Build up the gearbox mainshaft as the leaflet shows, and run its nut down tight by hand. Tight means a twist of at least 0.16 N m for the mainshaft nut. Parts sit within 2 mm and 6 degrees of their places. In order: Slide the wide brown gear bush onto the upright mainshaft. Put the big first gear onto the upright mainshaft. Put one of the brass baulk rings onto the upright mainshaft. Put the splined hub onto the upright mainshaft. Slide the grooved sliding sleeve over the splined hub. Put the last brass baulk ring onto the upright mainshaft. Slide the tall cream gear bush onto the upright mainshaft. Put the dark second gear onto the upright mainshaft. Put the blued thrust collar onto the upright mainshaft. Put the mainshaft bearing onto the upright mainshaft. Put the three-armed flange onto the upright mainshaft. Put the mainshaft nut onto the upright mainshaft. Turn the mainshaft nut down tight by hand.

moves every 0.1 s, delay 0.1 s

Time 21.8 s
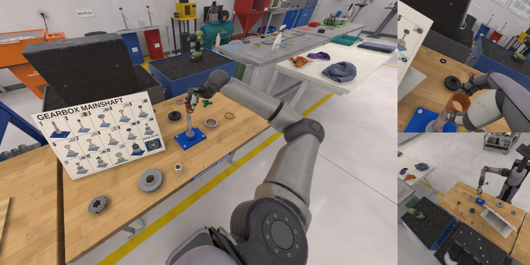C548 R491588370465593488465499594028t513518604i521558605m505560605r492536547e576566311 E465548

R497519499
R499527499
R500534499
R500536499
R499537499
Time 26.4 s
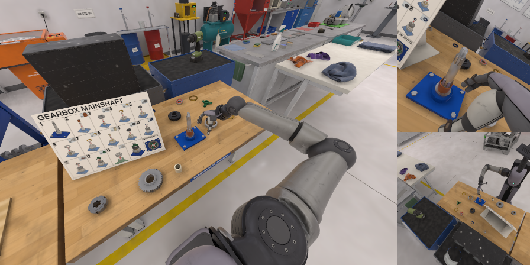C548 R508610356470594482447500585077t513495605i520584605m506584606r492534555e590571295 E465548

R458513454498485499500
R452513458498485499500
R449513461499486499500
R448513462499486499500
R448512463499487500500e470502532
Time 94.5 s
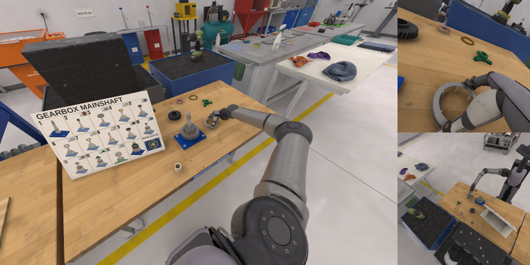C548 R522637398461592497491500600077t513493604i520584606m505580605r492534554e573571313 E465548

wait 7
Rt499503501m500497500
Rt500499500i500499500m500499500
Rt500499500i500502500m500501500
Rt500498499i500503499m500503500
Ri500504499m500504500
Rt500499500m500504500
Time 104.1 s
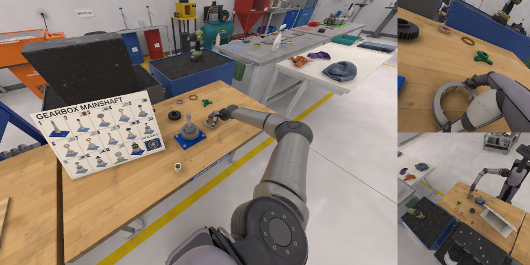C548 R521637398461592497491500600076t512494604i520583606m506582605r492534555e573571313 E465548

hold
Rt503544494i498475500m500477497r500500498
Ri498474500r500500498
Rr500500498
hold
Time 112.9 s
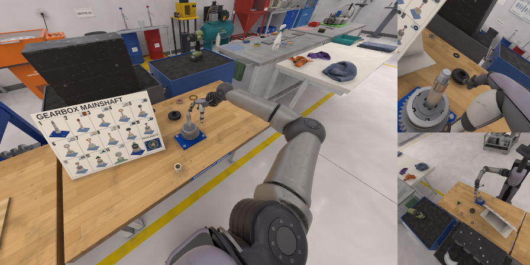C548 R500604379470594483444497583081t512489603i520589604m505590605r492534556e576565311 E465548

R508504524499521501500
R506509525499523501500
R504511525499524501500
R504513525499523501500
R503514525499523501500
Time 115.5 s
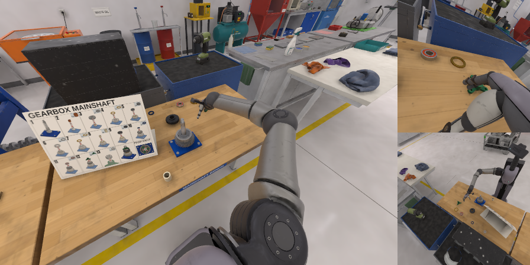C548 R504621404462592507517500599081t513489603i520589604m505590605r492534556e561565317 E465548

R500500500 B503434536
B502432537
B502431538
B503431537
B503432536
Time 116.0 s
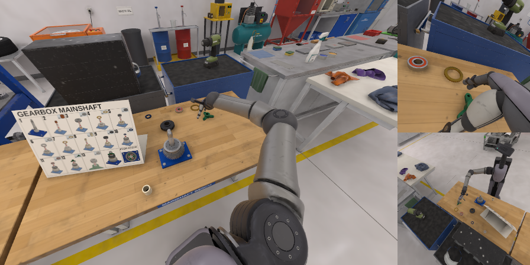C548 R504621404461592507517500599081t513489603i520589604m505590605r492534556e562565320 E465548

B503434535
B502438534
B502444531
B501450527
B501456523
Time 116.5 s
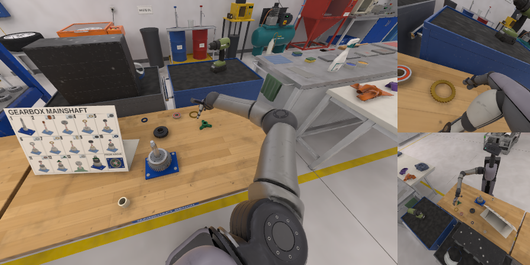C548 R503621404461592507517500599081t513489603i520589604m505590605r492534556e561565319 E465548

B501464520
B501472515
B500481510
B500490506
hold
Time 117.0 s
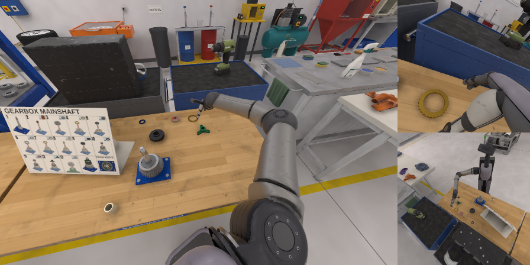C548 R503621404461592507517500599081t513489603i520589604m505590605r492534556e561565319 E465548

hold
hold
hold
hold
Rm500499500
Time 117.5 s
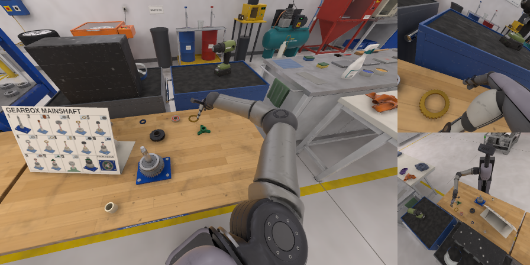C548 R504621404461592507517500599081t513489603i520589604m505590605r492534556e562565319 E465548

Ri498500500m499487500
Ri495500500m499460488
Ri494500499m499453471
Ri495500499m501463460
Ri497500500m501483468
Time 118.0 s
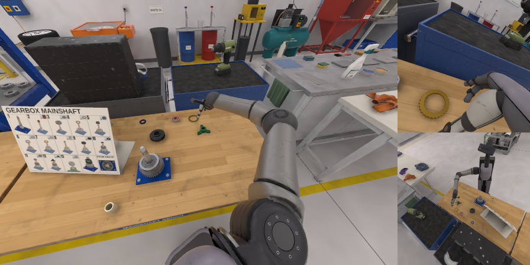C548 R504621404461592507517500599066t513489603i515588604m504546587r492534556e562565319 E465548

Rm501495484
Rm500498494
hold
R496500500t500508501i500489501
R491503503t500512501
R487507505t500513501
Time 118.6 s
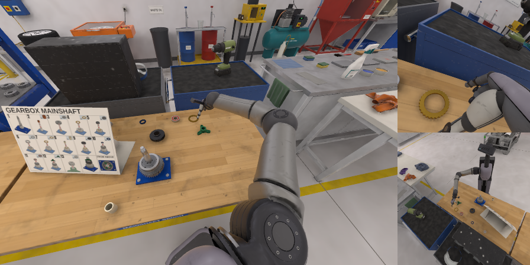C548 R503621404461592507517500599054t513493604i513583605m505536562r492534556e561565320 E465548

R485509506t500506500i500494500
R485510506i500497500
R486511506t500506501i500491501r500500499
R487512506t500503500i500499500r499500500
R489513505r499500500
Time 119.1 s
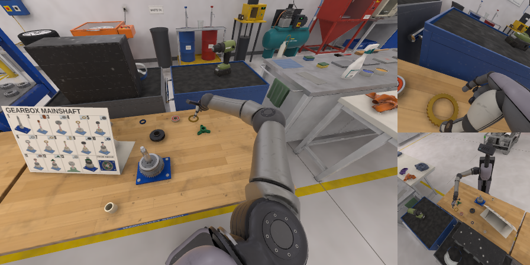C548 R497626408461592507517500599038t513504605i513572605m505536562r492534555e553566323 E465548

R492515503r500500501
R495516501
R497516500r501500500
R499514499
R499512499
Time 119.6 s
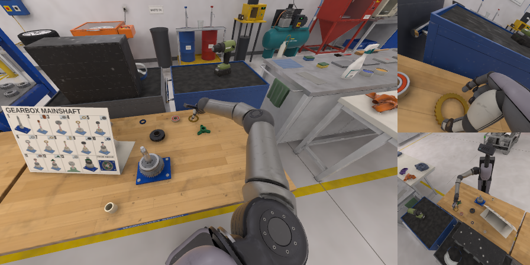C548 R494633409461592507517500599038t513505604i513574605m505536562r492534556e549569324 E465548

R499509499
R500506499
R500503499
hold
hold
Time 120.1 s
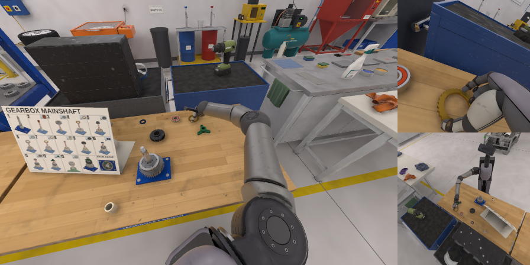C548 R494637409461592507517500599038t513505604i513574605m505536562r492534556e547570325 E465548

hold
Ri500494500
hold
Ri500494500
Rt500501500i500498500
Rt500509500i500491500m500500499r500500499
Rt500517499i500483499m500500497r500500497
Rt501522498i501478497
Rm500500497
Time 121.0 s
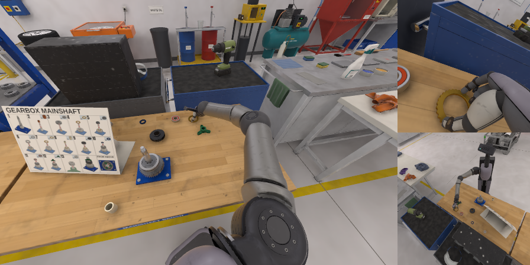C548 R494637409461592507517499599033t513508604i513570605m505536560r492534554e547570325 E465548

Rm501500497r500500498
Rr500500498
Rm500500497r500500498
Rr500500498
hold
Rm500500498r500500498
R500497499
R500489499
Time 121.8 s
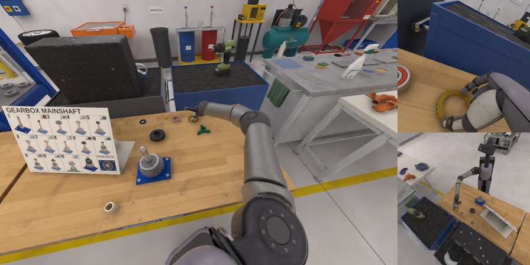C548 R494637409461592507517500599033t513507605i513570605m505536555r492534550e547570325 E465548

R499480499m500501499r500501499
R499473498
R497468492500498500500
R493461484500496500500m500501499r499501499e518487494
R488456474500493500500
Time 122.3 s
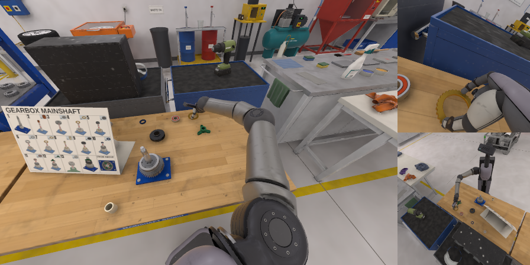C548 R493627408461592506516500599034t513507605i513569605m505537553r492535548e551565323 E465548

R483455464500490500500
R479458456500489500500
R476462452500488500500
R475465450500488500500
R475467449500488500500
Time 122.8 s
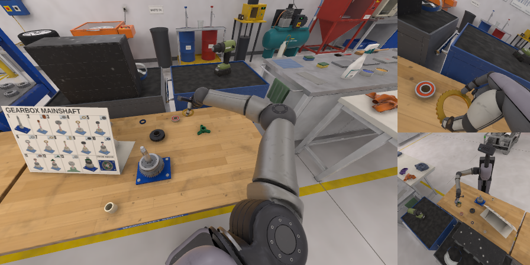C548 R485609391461592501501500600034t513507605i513569605m505538553r491535547e561559319 E465548

R475469448500489500500
R474470447499489500500e508495495
R474471447499489500500
R474472447499489500500
R474472447500489500500
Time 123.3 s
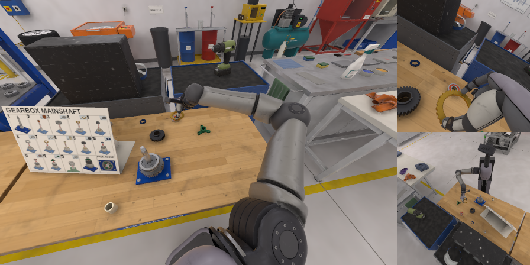C548 R474596368461592494484500599034t513507605i513569605m505538553r491535547e564556317 E465548

R474473446500488500500
R474475446500488500500
R474478445500488500500
R473482444500489500500
R472487444500489500500e484487503
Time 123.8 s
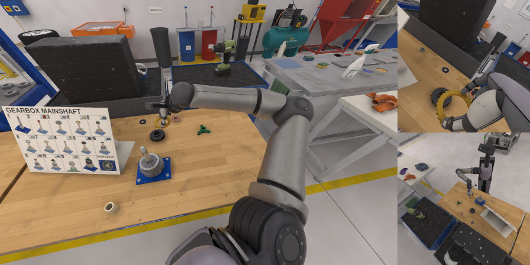C548 R464586346463592488468499595034t513507605i513569605m505538553r491535547e562551316 E465548

R474495447500491500500e482490504
R477503452499494500500
R482509462
R487511472
R493509483
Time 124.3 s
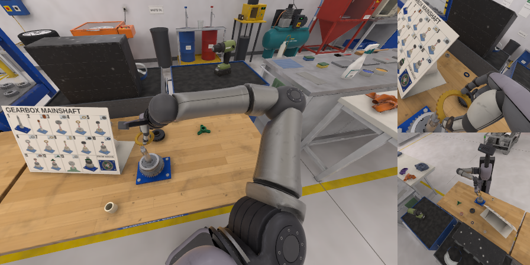C548 R453584323464592484457500590034t513507605i513569605m505538553r491535547e553545318 E465548

R497505491
hold
R499500498
hold
hold
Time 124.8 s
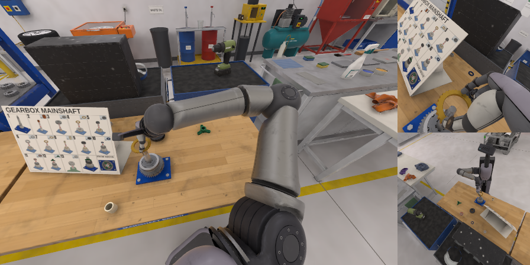C548 R451586320464592483457500590034t513507605i513569605m505538553r491535547e552544318 E465548

hold
R498505501
R497510502501500501500
R497515502
R499518500
R500525499
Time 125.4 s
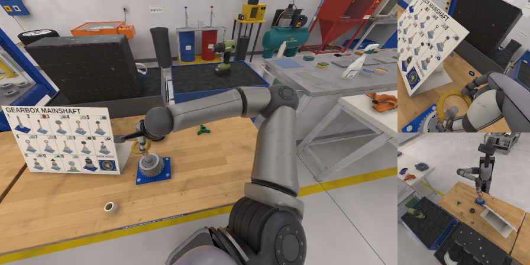C548 R451590320464592484457499590034t513507605i513569605m505538553r491535547e552545319 E465548

R500531499
R499536499
R499537499e495518507
R499535499
R500531499
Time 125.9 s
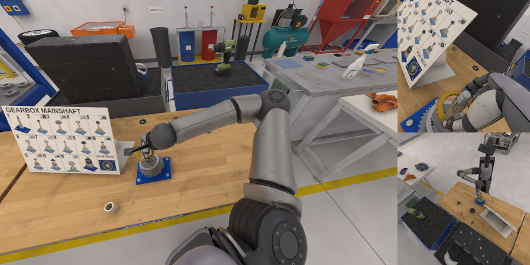C548 R450603320464592484457499590034t513507605i513569605m505538553r491535547e550550321 E465548

R500524499
R500517499
R500509499
hold
hold
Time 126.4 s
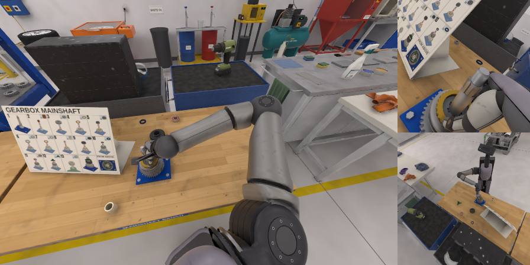C548 R451614321463592484457499590034t513507605i513569605m505538553r491535547e548555323 E465548

hold
R499498499
R499496499
hold
R499497499
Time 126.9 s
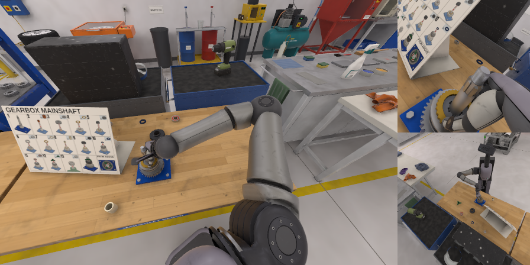C548 R451614320464592484457499590034t513507605i513569605m505538553r491535547e548555323 E465548

R500498499500500499500
hold
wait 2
R499499499
R499499499501500500500
R499500499
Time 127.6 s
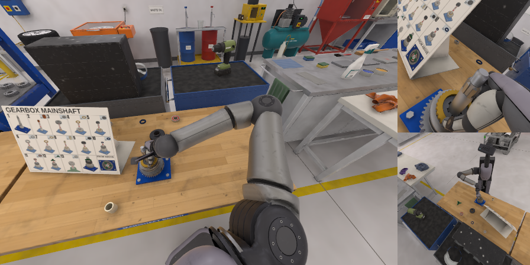C548 R451613320464592484457499590034t513507605i513569605m505538553r491535547e548555323 E465548

R499501499501500500500
hold
R499501499
hold
R500501499
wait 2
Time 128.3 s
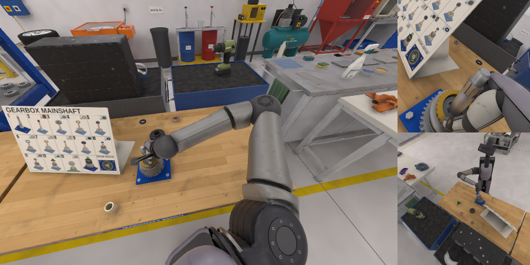C548 R451614321464592485457498590034t513507605i513569605m505538553r491535547e548555323 E465548

hold
R499500499
R499498499
R499498499501500500500
hold
R499498499
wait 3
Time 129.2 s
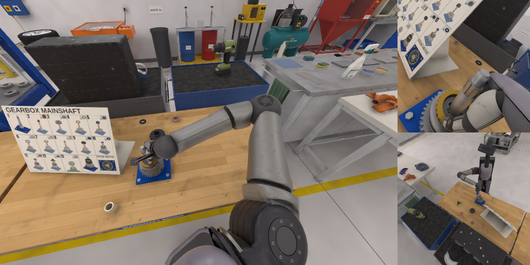C548 R450613321464592485457498590034t513507605i513569605m505538553r491535547e548555323 E465548

R500499499
R500499498
R501500498
hold
R500501499
R500501499
R500501499
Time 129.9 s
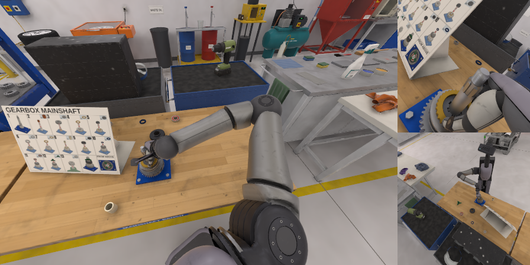C548 R451614320464592485457498590034t513507605i513569605m505538553r491535547e548555323 E465548

hold
hold
hold
R499500499t501518498i502483498m500500501r500501500
Rt500509500i501492500m500499504r500499503
Rt500498500i500503500m500498507r500500506
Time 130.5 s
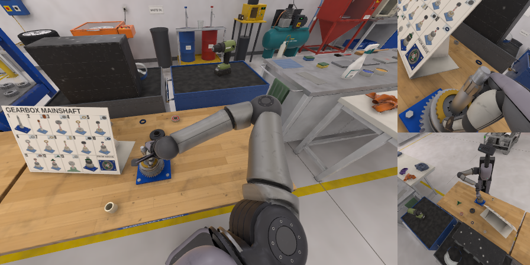C548 R451614320464592485457498590034t513507605i513569605m505538553r491536547e548555323 E465548

Rt499495500i499507500m500499506
Rt499493500i499508500m500500505r500500505
Rm500500504r501499503
Rt500495499i500502500
Rt500498499m500500502
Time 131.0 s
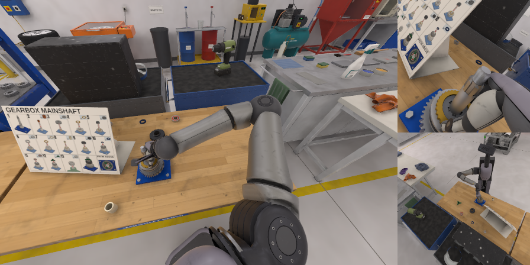C548 R451614320464592485457498590043t512501605i512577606m505536561r492535555e548555323 E465548

Rt500501500
hold
hold
R504490500
R508480503
R513472505
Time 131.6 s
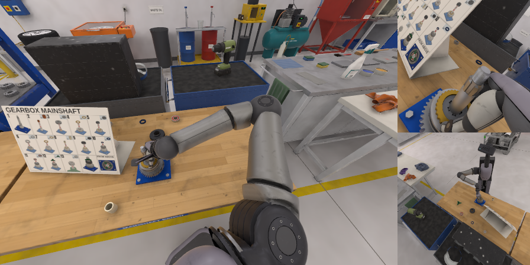C548 R451613320464592485457498590043t512502605i512577606m505537563r492534555e548555323 E465548

R516470506
R518471507
R517471508499499500500t500494500i500506500
R506466504499495500500t500492500i500507500
R491460498498489500500
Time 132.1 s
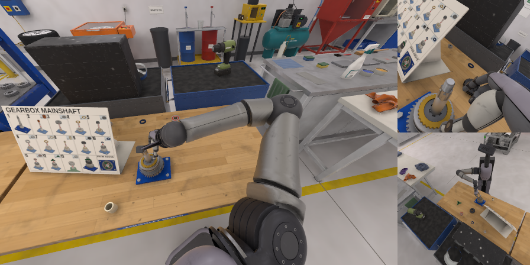C548 R459599324464592484456498590047t512499605i512581606m505537563r492534555e560551318 E465548

R471465487498484501500
R456477476498480501500
R452497467498479501500
R455514460498479501500
R462528457498481502500e460504512
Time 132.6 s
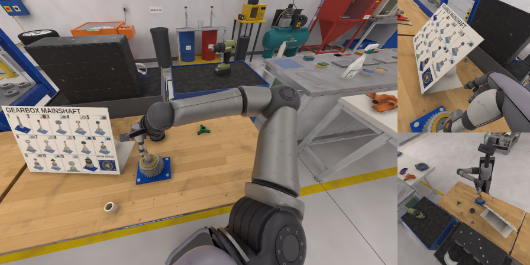C548 R446589317468591474437500577054t512494605i512584605m505537563r492534555e550545319 E465548

R468536455498482502500e461511512
R473541456497483502500e463517511
R476544457498484502500
R479542462498487501500
R483537467499491501500
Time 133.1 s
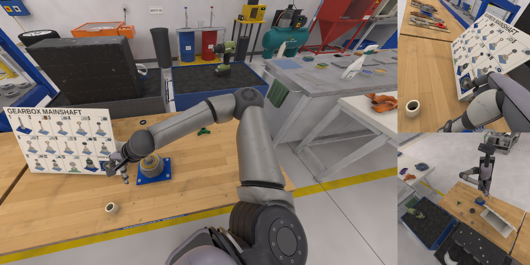C548 R431608296476589462416501555054t512494605i512584605m505537563r492534555e529552324 E465548

R487529475
R491520482
R495511489
hold
hold
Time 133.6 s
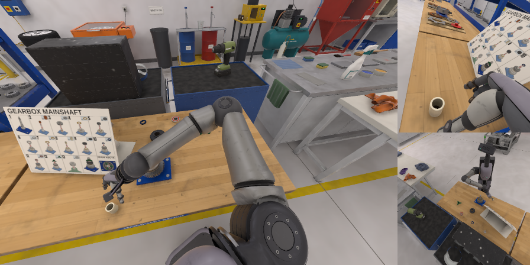C548 R427618287478589460413500550054t512494605i512584605m505537563r492534555e522558325 E465548

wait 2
Ri501501500m500500503
Rt500498500i504503500m499504519
Rt500497499i506504499m499520535
Rt500496499i506504499m500546538
Ri504504499m501548524
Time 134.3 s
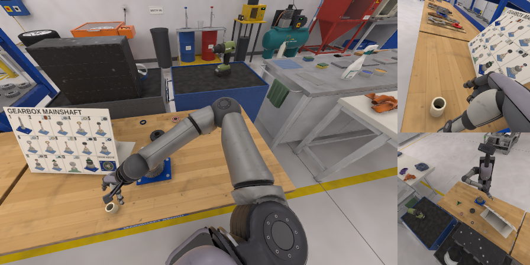C548 R427619287477589460413500550058t512492604i516585605m504540581r492534555e522558325 E465548

Rm501533508
Rm501516500
hold
R499501498t500503501i500496501m500495500
R493506492t500511501i500488501m500488500
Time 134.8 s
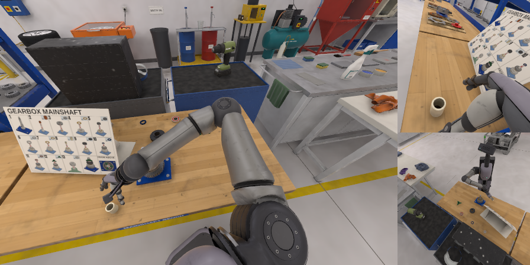C548 R427619287477589460413500550081t512490603i520589604m505589605r492534555e522558325 E465548

R486513486i500487501
R483522482t500513500i500489500m500488500
R483528483t500510500i500490500m500490500
R489527488t500505500i500497500m500495500
R495524494t500506500i500497500m500496500
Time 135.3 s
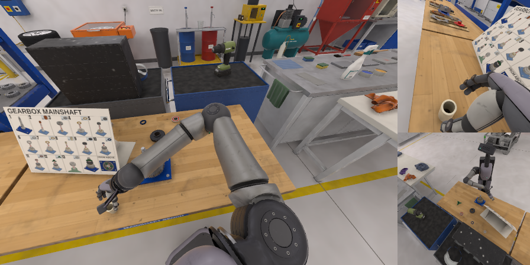C548 R422626282478589460413501550056t512504604i520573606m505572605r492534555e514563324 E465548

R499519498i500500499m500499500
R500516498t501511500i500496500m500495499r500500499
R500510498t500501500i500499500m500499500r500500501
Rt501510499i500494500m500494499r500500499
Rt500497500i500499500m500501500r500500501
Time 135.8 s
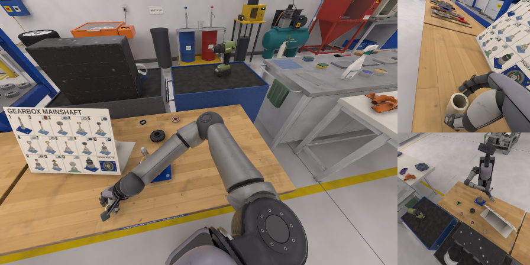C548 R420634280478589460413500550042t513514605i520569605m505567605r492534555e511570323 E465548

Rt500503500i500497500m500496500
Rt500503500i500495500m500496500
Rt500504500
Rt500504500i500495500m500495500
Rt500504500i500495500m500496500
